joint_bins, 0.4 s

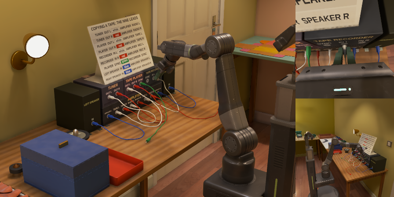R joints 15 27 68 11 51 -20, 662 -190 952, 58 1 -82, 1 -100 0, 11. Torso joints 242. Base. Camera -775 1728 1738, 58 -74 -35, -79 -62 -1

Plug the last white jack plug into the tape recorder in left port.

127 133 123 132 122 126 1 128 128 128 128
